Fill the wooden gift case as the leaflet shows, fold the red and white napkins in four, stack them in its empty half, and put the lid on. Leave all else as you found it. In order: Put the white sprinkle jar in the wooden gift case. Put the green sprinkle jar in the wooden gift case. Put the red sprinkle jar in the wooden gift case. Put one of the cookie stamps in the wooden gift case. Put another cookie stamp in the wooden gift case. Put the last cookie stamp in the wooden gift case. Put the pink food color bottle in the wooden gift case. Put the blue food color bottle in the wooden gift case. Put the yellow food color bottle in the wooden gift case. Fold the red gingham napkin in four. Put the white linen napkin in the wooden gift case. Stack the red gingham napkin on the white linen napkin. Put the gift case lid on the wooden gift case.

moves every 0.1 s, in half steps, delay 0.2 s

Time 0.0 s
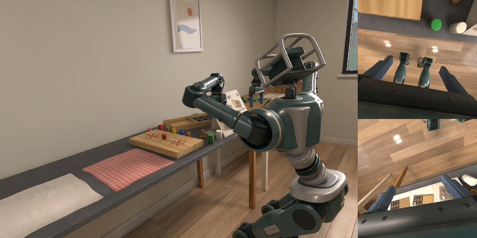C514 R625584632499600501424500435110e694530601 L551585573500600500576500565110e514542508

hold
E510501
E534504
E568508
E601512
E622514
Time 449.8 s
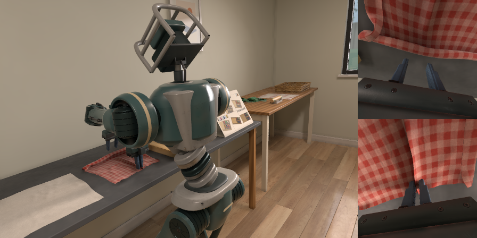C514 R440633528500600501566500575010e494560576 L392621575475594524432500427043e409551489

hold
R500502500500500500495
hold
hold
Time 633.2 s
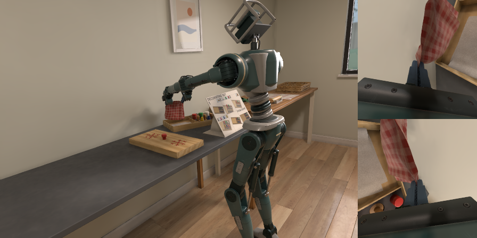C514 R502590736467571562471430565003e590527689 L470589719479560577524580444003e510538609

R513530471484502493500 L512530470490500496500
R515528467483502492500 L512530467489500495500
R515524467484500493500 L512526470489500495500
R515522470487500493500 L513524471489500495500
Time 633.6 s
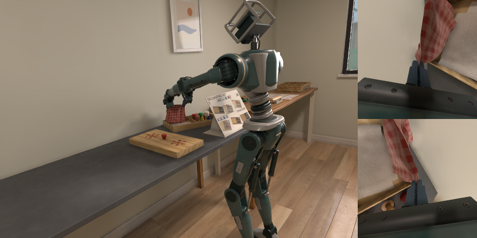C514 R505596731470578555469438572003e591529689 L472595714481565573526575440003e506539605

R512518476489500495500 L511520477490500496500
R508514480491500497500 L508514483491500497500
R504506490496500499500 L504508490
R503502497
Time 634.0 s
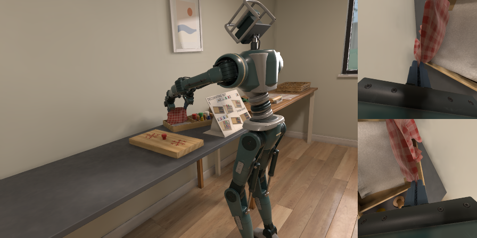C514 R507600726473583548467445576003e592530690 L474599709483571568529570434003e503539602

hold
hold
hold
hold
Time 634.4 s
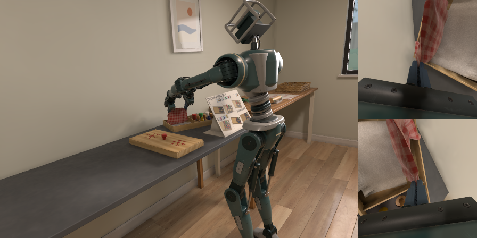C514 R507600725473584548466445577003e592530690 L474599709483572568529569434003e503539602

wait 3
Re493482496
Re490472493
Re484472490
Re486474489
Re487480490
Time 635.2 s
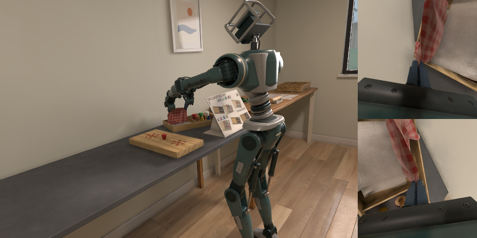C514 R507600725473584548466445577003e590525689 L474599709483572568529569434003e503539602

R500500500
hold
hold
hold
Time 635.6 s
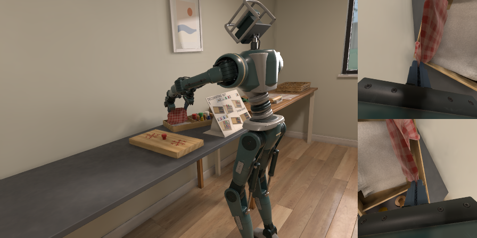C514 R507600725473584548466445577003e589523688 L474599709483572568529569434003e503539602

hold
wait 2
R504508493496500499500 L503508494497500497500
R505516486490500496500 L505516489494500497500
R509524479487500493500 L507524481490500496500
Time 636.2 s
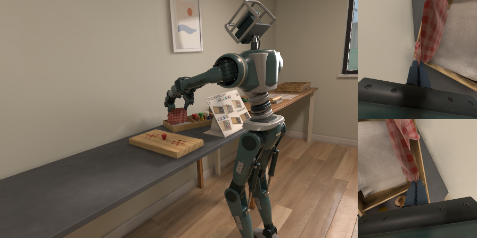C514 R507600725473584548466446577003e589523688 L474599709483572568529569434003e503539602

R512526476484500493500 L511528477486500495500
R513530474483500492500 L512532476486500495500
R513530474483502492500 L512530476487500493500
R511530471483500492500 L511532474486500492500
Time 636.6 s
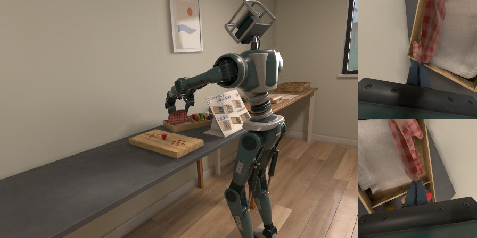C514 R509605720477589539464455582003e590526688 L476605705485577562531563429003e503540601

R512530470483500492500 L511530474484500493500
R512528473484500493500 L512528476486500495500
R513526471484500493500 L512528476486500495500
R513522471484500493500 L512526473484500493500
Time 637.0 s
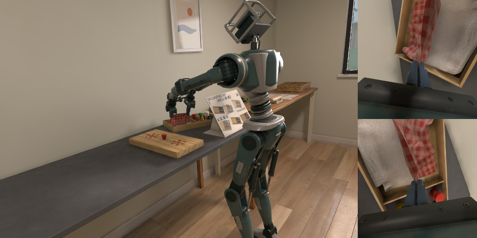C514 R512611714483595527462468587003e589530687 L478611699489584553534553423003e503541601

R515522470483500492500 L512524473483500492500
R513520471484500493500 L512520473483500492500
R511518474486500495500 L512518476486502492500
R509514479490500496500 L508514480489500495500
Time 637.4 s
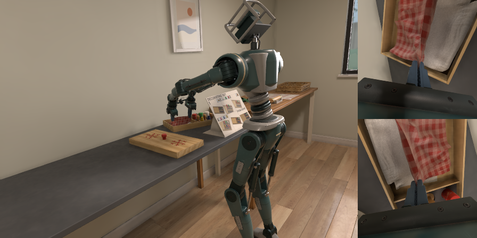C514 R515616708487598516461480590003e589534686 L481617694493590543536543417003e504542602

R508510483493502496500 L505512486491500497500
L503506491494500497500
R500502497499500499500
L500500500500500500500
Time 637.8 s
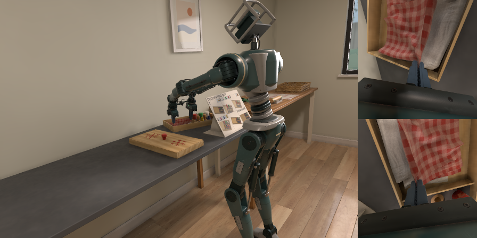C514 R517619704490599509461488591003e590535686 L483619690497593536537535414003e505543602

R500500500
hold
hold
R503504497497500500500 L501504496497500500500
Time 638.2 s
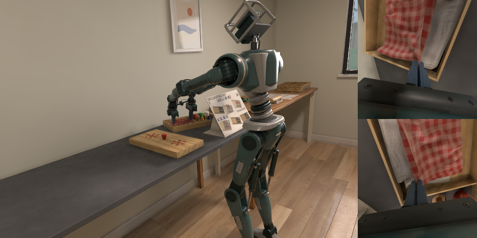C514 R516619704491599509460488591003e589535686 L483620690497593536538534414003e505543602

R504508493496500499500 L503510491494500497500
R504514490491500497500 L505514489491500495500
R505516489491500497500 L507516487490500496500
R505516489493500496500 L505516489490500496500
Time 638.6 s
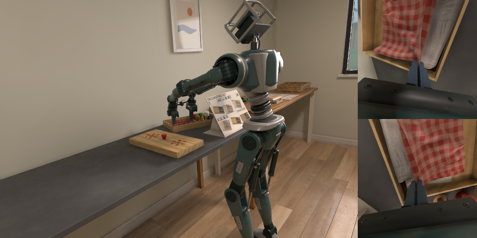C514 R517621703491599506460491591003e589537685 L483621688499594533538531413003e506544603

R505516489493500496500 L504516490490500496500
R504516490493500496500 L504516490490500496500
R504514493494500497500 L503516491491500497500
R503512494496500499500 L503514494493500496500
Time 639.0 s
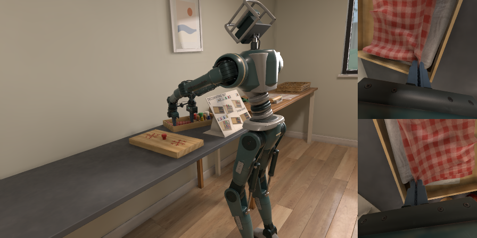C514 R518624701494600501460497592003e588540683 L484625686501597526539523411003e510545606

R501510496496500499500 L504510496494500497500
R501504499
hold
hold
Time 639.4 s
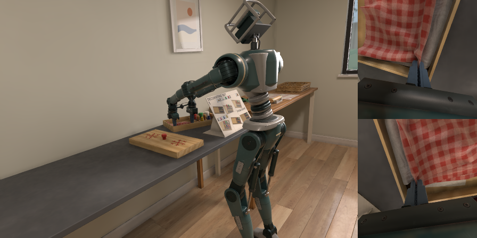C514 R518626700495600498460500592003e587542681 L485627685503597522539519410003e513546609

hold
R500500500500500500510 L497500500500500500510
R500500500500500500504 L497500500500500500504
hold
R500500503 L501500501500500500497
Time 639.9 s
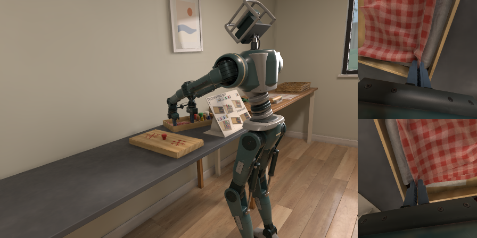C514 R519626700495600498460500592012e587542681 L484627685503597522539519410012e514546610

R499500501500500500505
L499500501
R500500500500500500503 L497500500500500500503
hold
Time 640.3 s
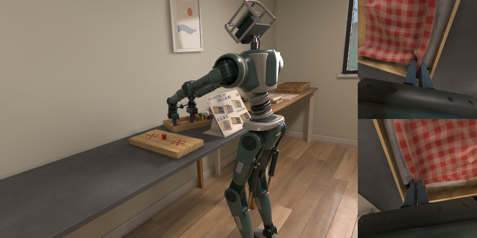C514 R518626700495600498460500592008e587542681 L485627685503597522539519410008e514547610

R500500500500500500504 L501500501500500500504
hold
hold
hold
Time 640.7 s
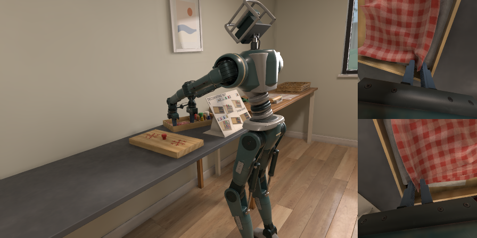C514 R518626700495600498460500592015e587542681 L485627686503597522539519410015e514547610

hold
R500494500 L499494501
R500488500501500501503 L499488501
R500482503503500500500 L499480501501500501500
R499478501503500500500 L500478500501500501504
R499476499 L497474500503500500500
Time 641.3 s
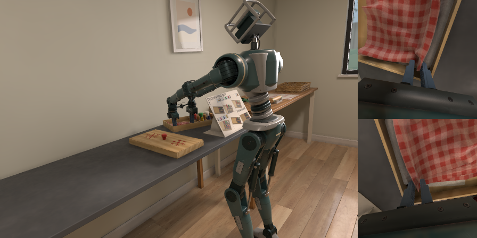C514 R518624700495600498460499592018e588540683 L484625686503597522539519410015e512545609

R500476500501500501503 L499474501503500500504
R501476501 L501474501
R500476500 L501476501501500501500
R500476500501500501500 L499476501
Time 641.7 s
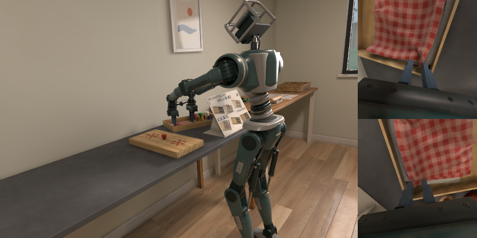C514 R518619700494600500460498592021e590536686 L484620686502597524539521410021e508542606

R500480500503500500503 L500480500500500500503
R499484501 L500484500500500500500
R500488500 L499488501
L499494501
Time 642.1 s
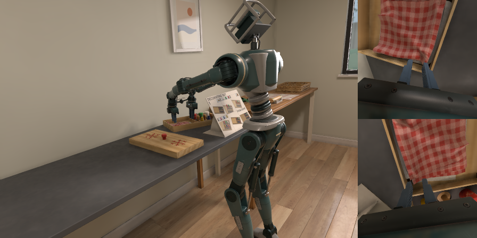C514 R518615700494600501460496592024e590533688 L484615686502597524539522410024e505539604

hold
hold
L500500500
R500496500500500500503 L500496497501500499500
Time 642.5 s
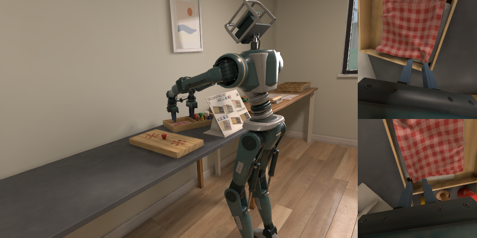C514 R518613700494600501460496592024e591532688 L484614686501597525539522411024e505539604

R500476500 L500474494504496493500
R500450503 L497450489507494487500
R500424503501500501500 L494428480512490481500
R500412500501500501506 L491418469515488476500
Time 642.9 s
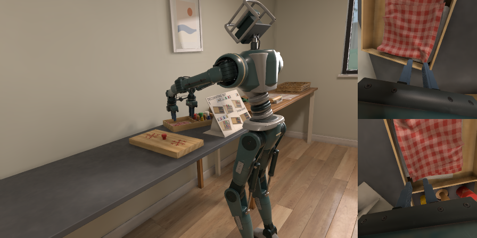C514 R518609701494600501460496592027e592529690 L484609685505596527542523412024e501537600

R500424500500496503500 L483428451515486473500
R501448499499490501504 L477448437515486470500
R503466500497486500500 L471470423515488470500
R501474499497484500504 L467482416515488473500
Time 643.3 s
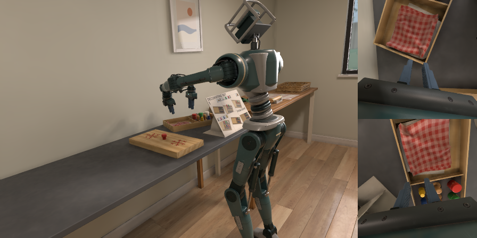C514 R519593701492600502457495590037e595520694 L481594676520590538555523419024e492533583

R501476499497484500500 L464488410515486473500
R501478499497486500503 L464488413515488473500
R501476499497486500500 L464488413515488473500
R504476498497484500504 L462486412513488474500
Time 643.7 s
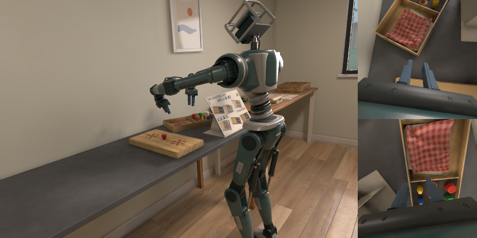C514 R519588700492600499447497585044e596517695 L473591657533580550566519427024e487536562

R503476497497484500500 L461486410513486474500
R503478500497486500504 L462484412515488473500
R503478500497486500500 L464486413515488473500
R503476500497484500503 L462486412515488473500
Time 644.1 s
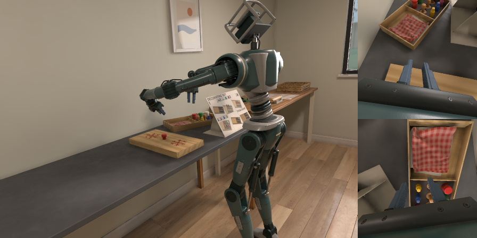C514 R519583700492600496438498578052e597515695 L465588639541567562576512436024e488538547

R503476497497486500500 L464486416513488474500
R501480499497488500500 L467486424514488477500
R501484499497490500500 L474490443509492481500
R501490501497492500500 L481494459507494487500
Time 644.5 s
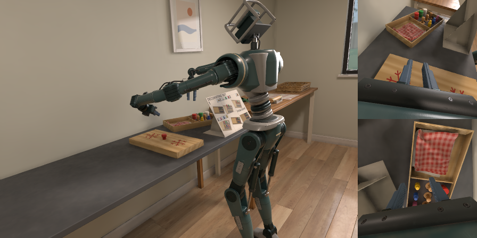C514 R520578700492599493429500571055e598514696 L457585620546550573583503445024e490539537

R501494501500496500500 L490496479
L497498492
hold
hold
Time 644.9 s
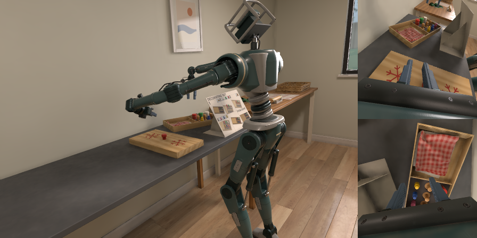C514 R520576700493599492428500569055e598513696 L455584615547547575584501446024e491539536

hold
B500503500
B500508501
B499514502
B499519503
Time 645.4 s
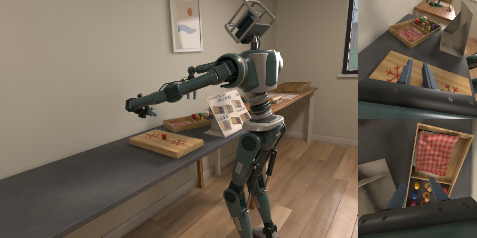C514 R519576699493599492428500569055e597513695 L454584615547547575584501446024e490539535

B499523504
B499528504
B498531504
L499502499 B498534505
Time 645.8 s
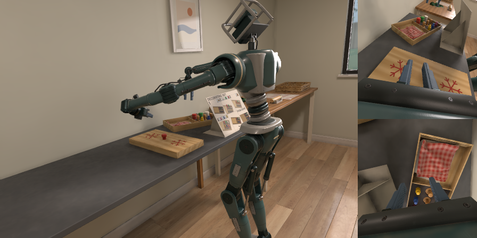C514 R512576691493599492427500568055e589513688 L447584606546547575585501447024e484539527

B498536505
B498537505
B498537505
B498537506
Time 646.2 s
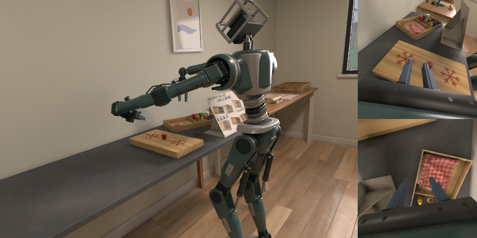C514 R500576678493599492426500567055e578513677 L436584593545547576586501448024e475539514

B498536505
B498533505
B499529504
B499525504
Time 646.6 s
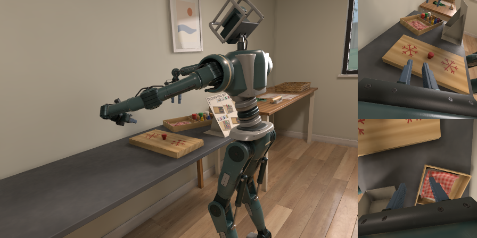C514 R488576665493599492425500566055e566513665 L426584578544547577586501450024e465539501

B499521503
B499516502
B500511502
B500506501
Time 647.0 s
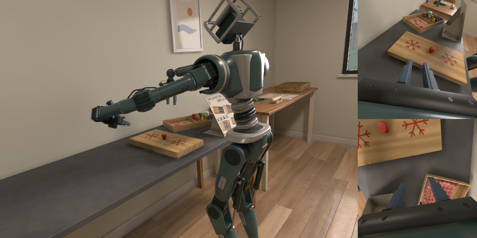C514 R481576657493599492424500565055e559513658 L419584570543547577587501451024e460539493

hold
hold
hold
hold
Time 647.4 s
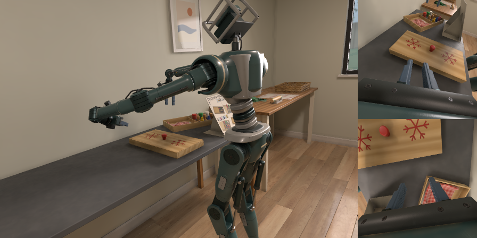C514 R480576656493599492424500565055e558513657 L419584569543547577587501451024e459539491

hold
R495512477499500501500
R489524453497502503503
R482534429497502503500
R478540419496502504500
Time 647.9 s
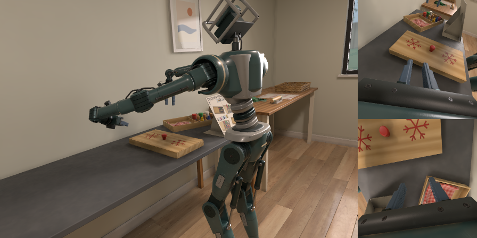C514 R479578653492599491424500565055e557514656 L419584569543547577587501451024e459539491

R478542413496502504500
R477544412496504504500
R477542412494504506500
R477546412494502506500
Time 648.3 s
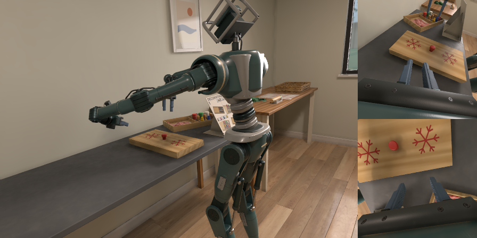C514 R474586636490599489425500567058e552518652 L419584569543547577587501451024e459539491

R480550417496502504500
R481556422496502504500
R485562435
R489564450
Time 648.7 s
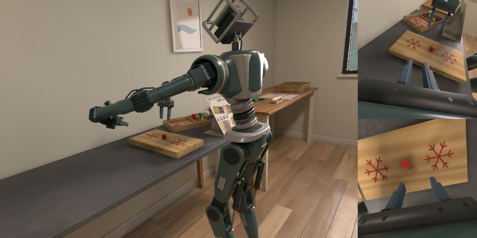C514 R470597618486598486427500568058e546525645 L419584569543547577587501451024e459539491

R492556463
R495542474
R498522486
hold
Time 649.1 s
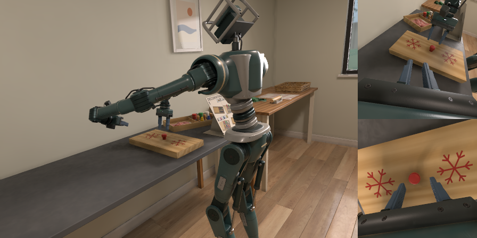C514 R467609608486598485427500569058e543532638 L418584569543547577587501451024e459539491

hold
hold
hold
R500512500500500500497
R501526499500500500492
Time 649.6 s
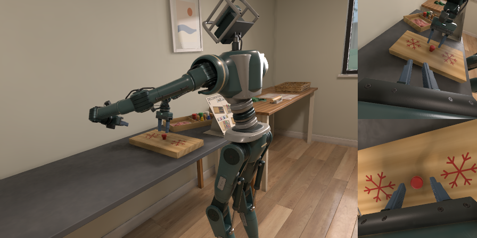C514 R467611607485598485427500569058e543533637 L418584569543547577587501451024e459539491

R503540497
R501544499500500500496
R501538499
R500526500
